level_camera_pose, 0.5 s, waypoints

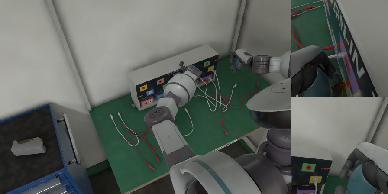R 423 946 1102, -27 90 34, 6 -34 94, 7, tips 24 39 133, 26 78 135, 9 55 93. L 119 1147 1096, 17 85 50, 81 -41 42, 0, tips 23 -46 133, 27 -69 136, 9 -56 79. Base. Camera 1190, -6 73 68, 100 8 0
R606736526473590534506466594007t500500500i500500500m500500500 L530787524517585550581459542000t500500500i500500500m500500500 B500500500

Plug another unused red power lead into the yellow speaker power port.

R606737526473590534506466594007 Lt503483491i503517490
